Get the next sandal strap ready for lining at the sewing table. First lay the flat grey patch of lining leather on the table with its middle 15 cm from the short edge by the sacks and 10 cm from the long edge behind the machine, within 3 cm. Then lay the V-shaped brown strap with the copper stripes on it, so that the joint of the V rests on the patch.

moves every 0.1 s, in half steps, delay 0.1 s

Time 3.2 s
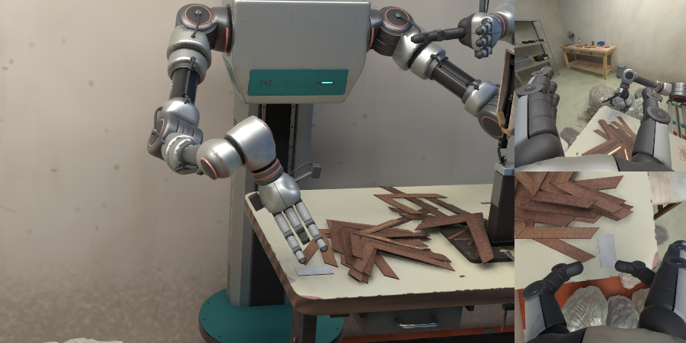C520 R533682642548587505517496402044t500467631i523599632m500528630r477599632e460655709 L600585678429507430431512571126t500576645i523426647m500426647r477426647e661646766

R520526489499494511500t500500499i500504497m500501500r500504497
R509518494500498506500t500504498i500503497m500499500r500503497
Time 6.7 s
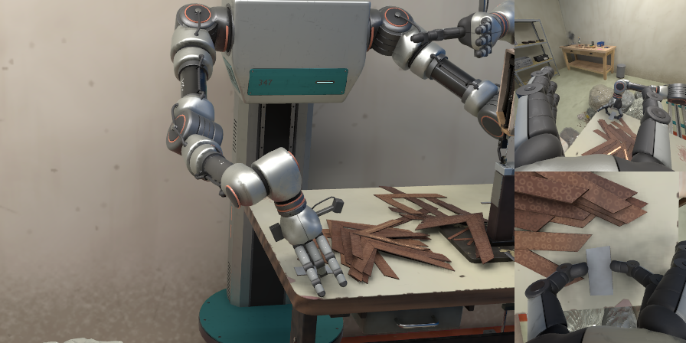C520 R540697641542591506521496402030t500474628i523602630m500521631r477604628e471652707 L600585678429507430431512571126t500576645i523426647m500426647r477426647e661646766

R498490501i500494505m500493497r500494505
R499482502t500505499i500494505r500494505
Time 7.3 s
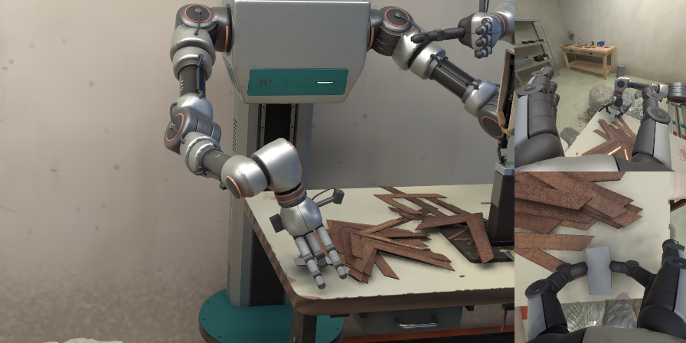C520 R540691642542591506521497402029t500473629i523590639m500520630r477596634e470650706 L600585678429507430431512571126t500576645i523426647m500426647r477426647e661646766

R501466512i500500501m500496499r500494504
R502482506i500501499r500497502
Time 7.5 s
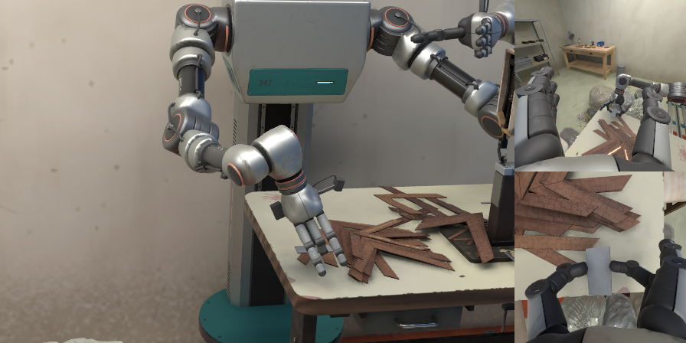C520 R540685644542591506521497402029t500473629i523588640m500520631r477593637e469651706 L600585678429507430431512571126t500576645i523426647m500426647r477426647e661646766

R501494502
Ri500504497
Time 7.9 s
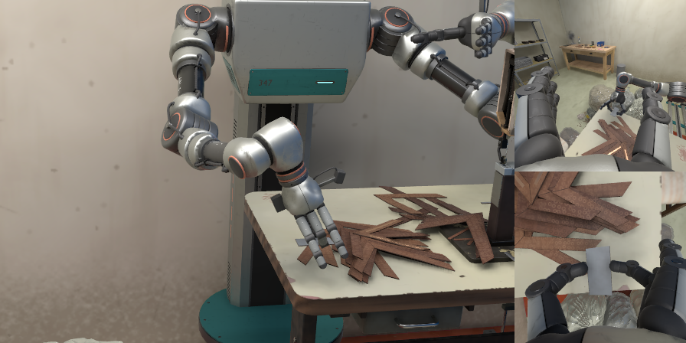C520 R540683644542591507521497402029t500473629i523589639m500520631r477590639e469650706 L600585678429507430431512571126t500576645i523426647m500426647r477426647e661646766

R502500516500502500500
R501500535498506501500
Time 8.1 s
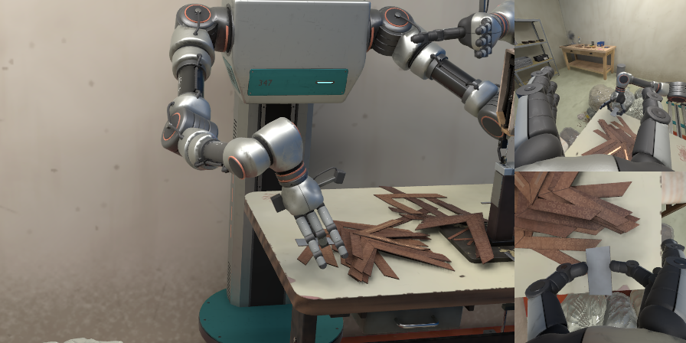C520 R540683644542591507521498402029t500473629i523590638m500520631r477590639e469650706 L600585678429507430431512571126t500576645i523426647m500426647r477426647e661646766

R503498559498508501500
R504498579498512501500e472554534
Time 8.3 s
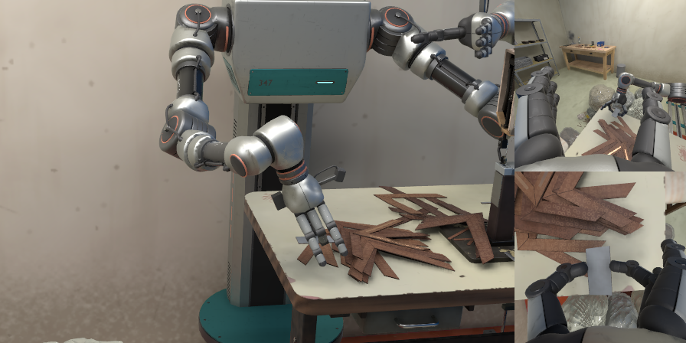C520 R540683648542591505519497402029t500473629i523590638m500520631r477590639e467653708 L600585678429507430431512571126t500576645i523426647m500426647r477426647e661646766

R506500592499514502500i500501500r500501499e473558540
R505500598499516502500
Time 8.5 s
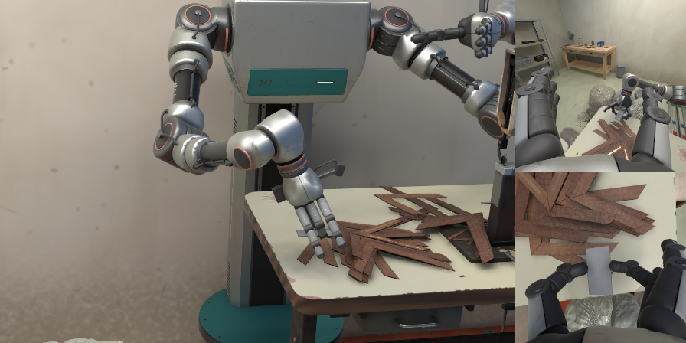C520 R541683656542591502514496401029t500473629i523590638m500520631r477590639e463659712 L600585678429507430431512571126t500576645i523426647m500426647r477426647e661646766

R508498601501516502500t500504498i500498501m500495498r500499501e464532528
R509498603501514502500i500496503r500497502
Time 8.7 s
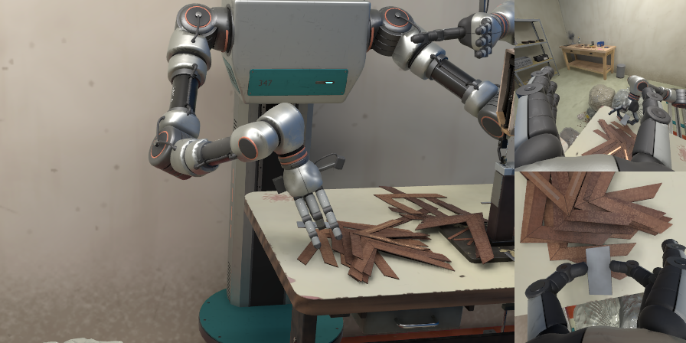C520 R542682667541591498508494400029t500473629i523591638m500520631r477590639e460665716 L600585678429507430431512571126t500576645i523426647m500426647r477426647e661646766

R507498604499514502500t500505498i500494504m500494497r500494503e470518520
R507500604499516502500i500494504m500493497r500495503e473514515
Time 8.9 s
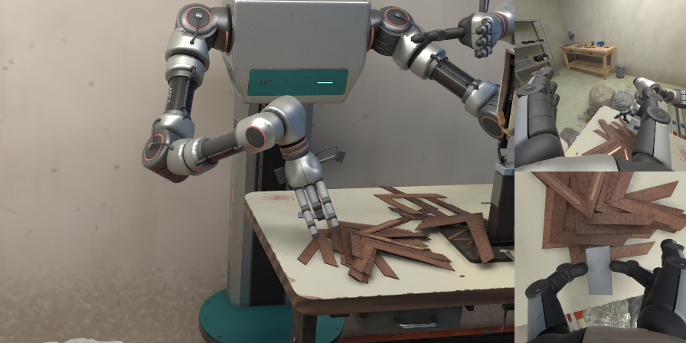C520 R543682678540592495502494400029t500474629i523589639m500520631r477590639e456668719 L600585678429507430431512571126t500576645i523426647m500426647r477426647e661646766

R508498601501516502500i500494503r500494503e477506508
R508498601501516502500r500494503e484498502
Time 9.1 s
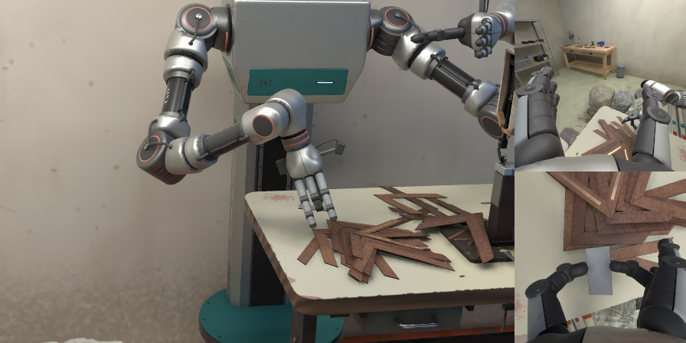C520 R543682690539592491496492400029t500474629i523586641m500520631r477585641e453669721 L600585678429507430431512571126t500576645i523426647m500426647r477426647e661646766

R506498602499516502500i500496502e487486491
R506500602499516502500i500496502r500496502e493480483
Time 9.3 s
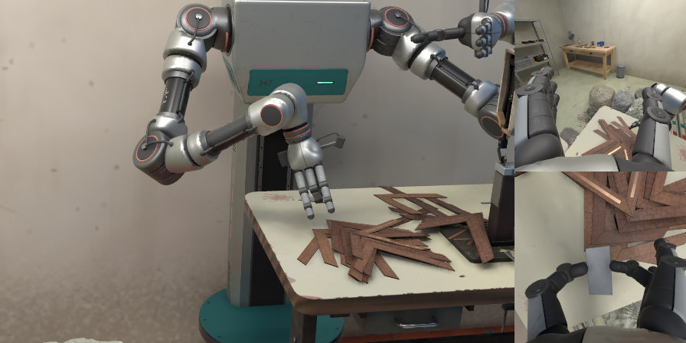C520 R544682701538592489490492401029t500474629i523582643m500520631r477583643e451669721 L600585678429507430431512571126t500576645i523426647m500426647r477426647e661646766

R506508594501514502500e505486486
R506518579501510502500e508492492
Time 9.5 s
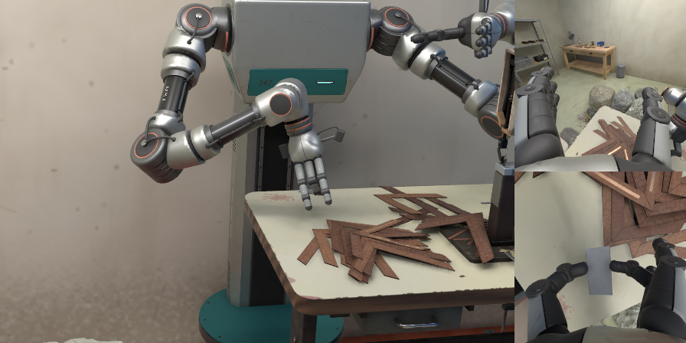C520 R545682712536592485484490402029t500474629i523581644m500520631r477580644e450667719 L600585678429507430431512571126t500576645i523426647m500426647r477426647e661646766

R505536559501506502500e503506503
R502548539
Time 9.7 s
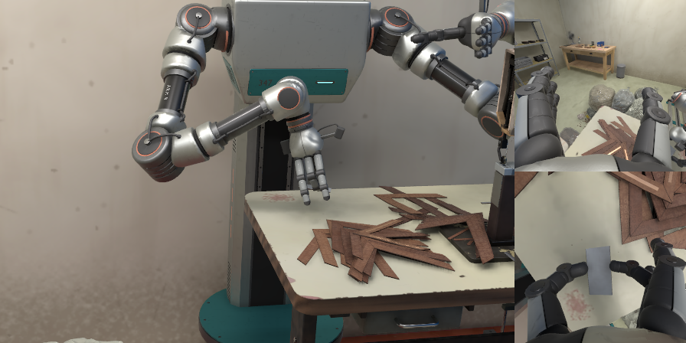C520 R545684721535592483479490403029t500474629i523579645m500520631r477579645e451667719 L600585678429507430431512571126t500576645i523426647m500426647r477426647e661646766

R501548527502500499500t500504498m500494497
R502542516t500503498i500503498m500496498r500503499
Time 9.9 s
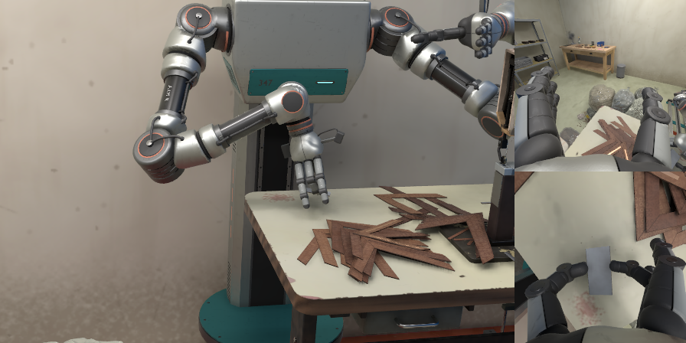C520 R546689725534592483478490403029t500474629i523579645m500520631r477579645e451669720 L600585678429507430431512571126t500576645i523426647m500426647r477426647e661646766

R500532508t500503499i500507496r500507497
R499522502i500509495r500508496
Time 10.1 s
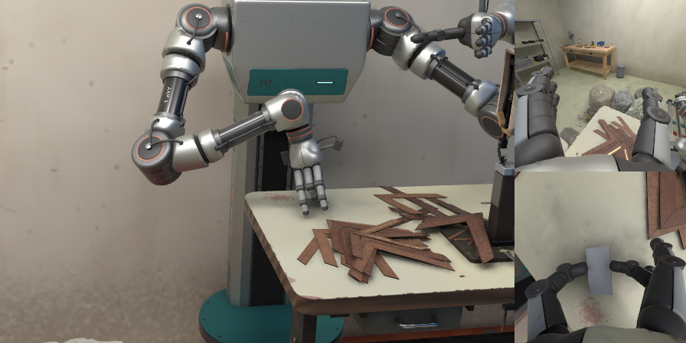C520 R546693727535592483478490403029t500474629i523579645m500520631r477579645e449671722 L600585678429507430431512571126t500576645i523426647m500426647r477426647e661646766

R500514500i500508496r500507496
hold
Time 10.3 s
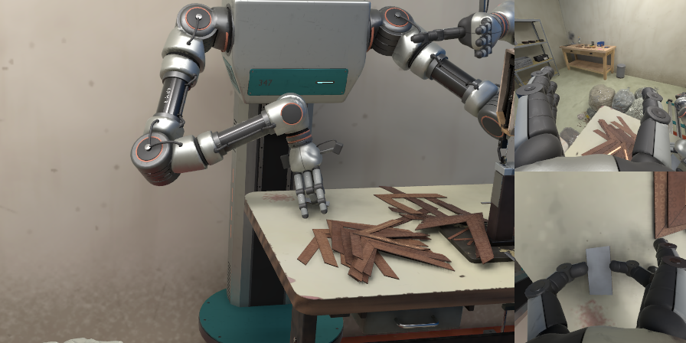C520 R546695728535592483479490403029t500474629i523584642m500521631r477584643e449671723 L600585678429507430431512571126t500576645i523426647m500426647r477426647e661646766

Rt500504498i500502499m500495498r500503498
Ri500498501r500500499
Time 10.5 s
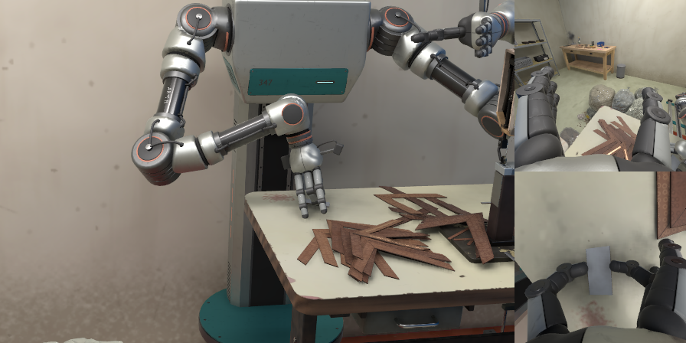C520 R546696729534592482479489403029t500474629i523588640m500521631r477586641e449671723 L600585678429507430431512571126t500576645i523426647m500426647r477426647e661646766

Rt500503499r500499500
R498504494t500501500i500499500m500498500r500501500
Rt500499500i500502499m500501500
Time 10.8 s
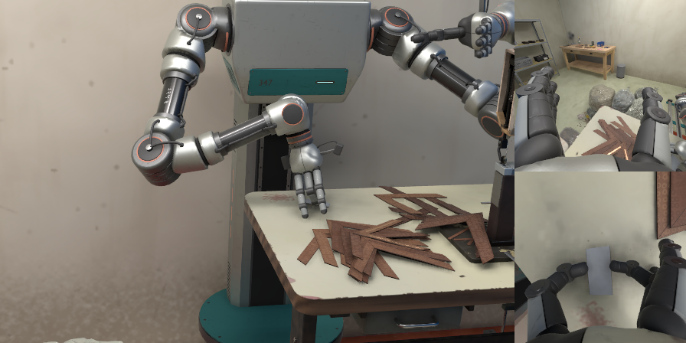C520 R546696728534592482479489403029t500474629i523587641m500521631r477585641e449671723 L600585678429507430431512571126t500576645i523426647m500426647r477426647e661646766

Rt500498500i500502499m500502500r500501500
R498504494t500497500m500503500
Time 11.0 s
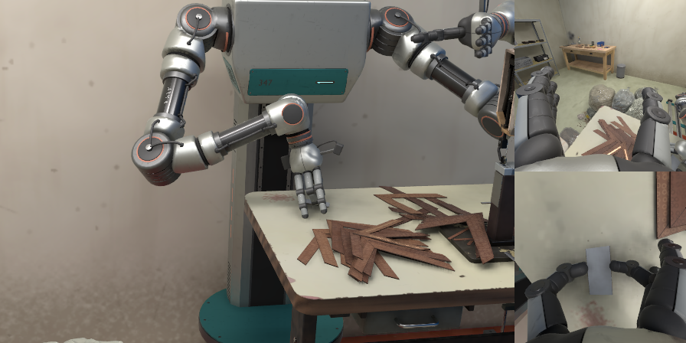C520 R546696729534592482479489403030t500474629i523588640m500521631r477585642e449671723 L600585678429507430431512571126t500576645i523426647m500426647r477426647e661646766

Rt500496500m500503500
Rt500496500m500504500
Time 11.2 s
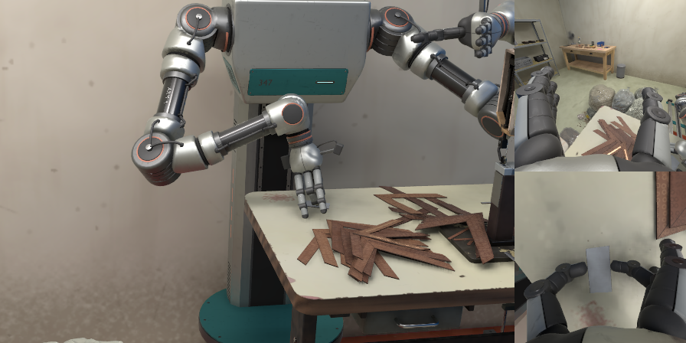C520 R546696728534592482479489403033t500472629i523589640m500522631r477585642e449671723 L600585678429507430431512571126t500576645i523426647m500426647r477426647e661646766

Rt500498500
hold
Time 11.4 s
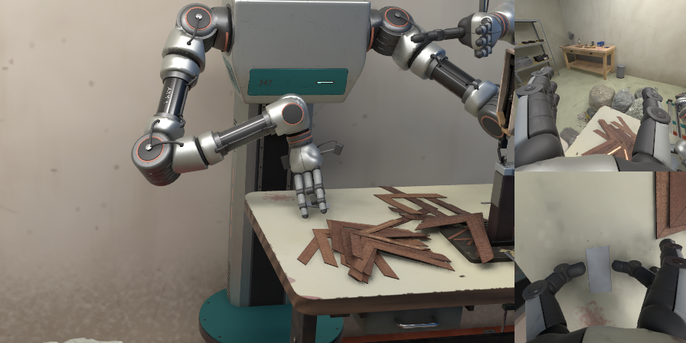C520 R546696728534592482479489403037t500470629i523589640m500524631r477585642e449671723 L600585678429507430431512571126t500576645i523426647m500426647r477426647e661646766

hold
Rr500502499
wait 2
R498500494
R498494494r500503499
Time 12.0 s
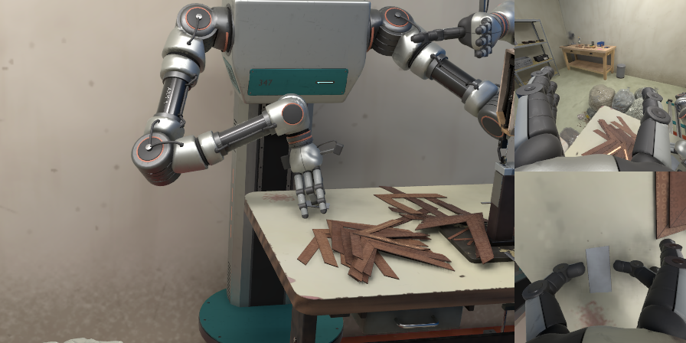C520 R546696728534592482479489403039t500469629i523589640m500526631r477585642e449671723 L600585678429507430431512571126t500576645i523426647m500426647r477426647e661646766

R501478489504496499500
R507462486502488499500i500502499m500502500r500503498
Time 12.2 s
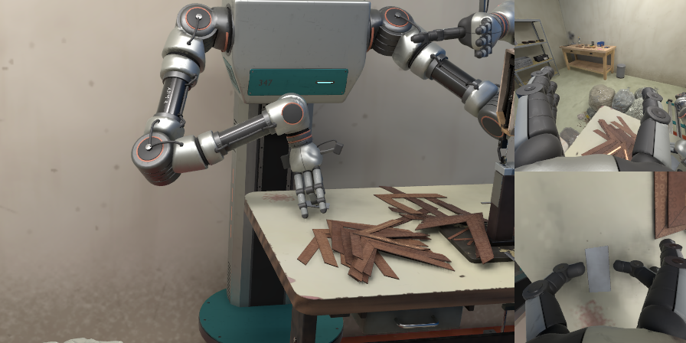C520 R546695728534592482478489403039t500469629i523589640m500526631r477586641e449671723 L600585678429507430431512571126t500576645i523426647m500426647r477426647e661646766

R514452476501478498500t500501500i500508495r500506495
R519448462501470498500i500510493m500501499r500507495e509468471
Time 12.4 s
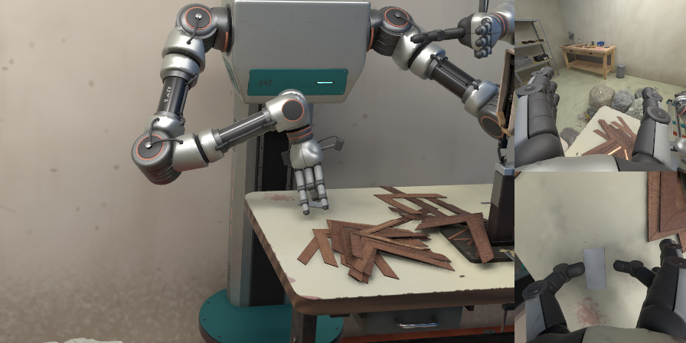C520 R546691726535592484483490402039t500469629i523589639m500526631r477588640e450669720 L600585678429507430431512571126t500576645i523426647m500426647r477426647e661646766

R521464453501468498500i500510493r500511492
R522480451501466498500t500501500r500509493
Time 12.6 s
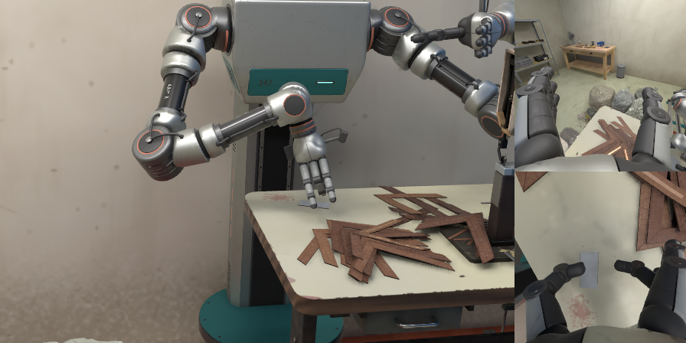C520 R548685723537592489494491401040t500470629i523596635m500527631r477592637e451665717 L600585678429507430431512571126t500576645i523426647m500426647r477426647e661646766

R524492450501466498500r500506494
R526498450501466498500i500503497r500504496
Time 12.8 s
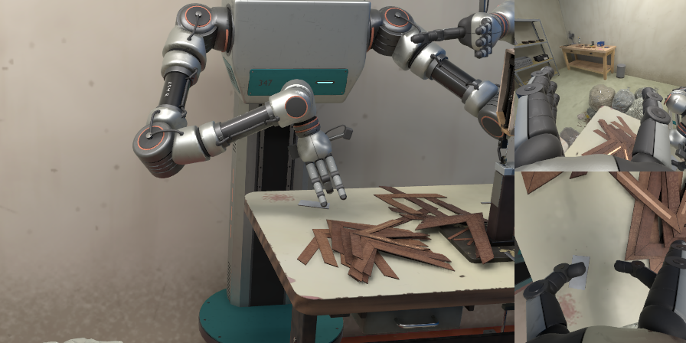C520 R551683717539592494506491401039t500470629i523599632m500527630r477598633e452662715 L600585678429507430431512571126t500576645i523426647m500426647r477426647e661646766

R525500448499466498500
R525500448499466498500i500502498
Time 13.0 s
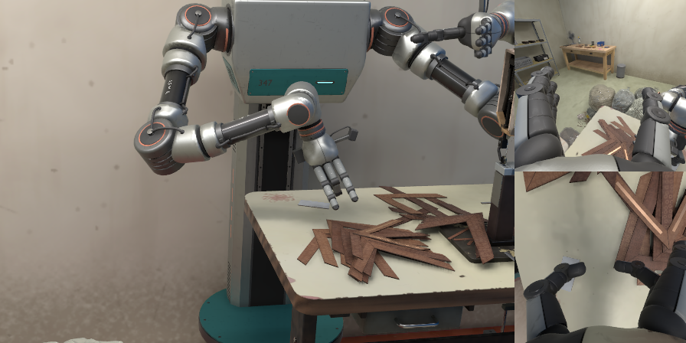C520 R554683712540592500519492402039t500471629i523601631m500527630r477600631e453659713 L600585678429507430431512571126t500576645i523426647m500426647r477426647e661646766

R526502450499466498500
R526502450501466498500e532488489
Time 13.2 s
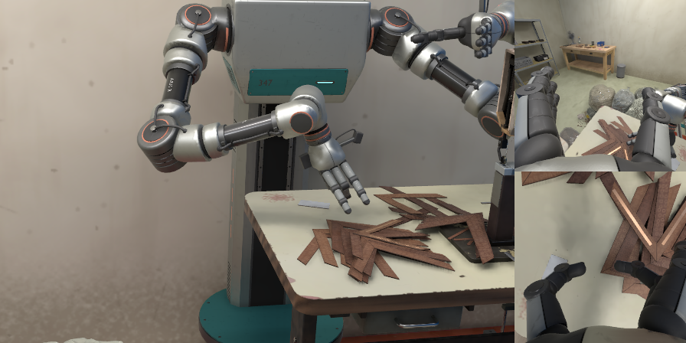C520 R557683706540591506532492406039t500471629i523602630m500527630r477602629e455657711 L600585678429507430431512571126t500576645i523426647m500426647r477426647e661646766

R526500450501466498500
R525500448499466498500
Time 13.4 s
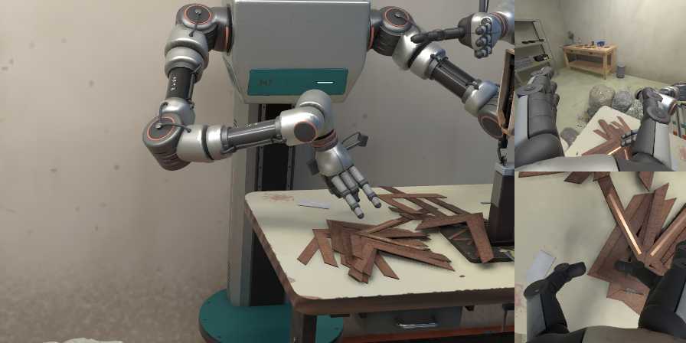C520 R560683701539591512544492411039t500471629i523602629m500527630r477602629e459655709 L600585678429507430431512571126t500576645i523426647m500426647r477426647e661646766

R525500448499466498500
R526502450499466498500
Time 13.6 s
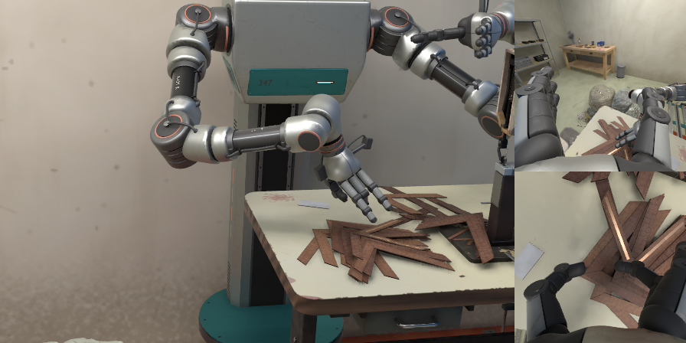C520 R562683695538591517556492417039t500471629i523602629m500527630r477602629e464653708 L600585678429507430431512571126t500576645i523426647m500426647r477426647e661646766

R524502457499470498500
R519502464499476498500
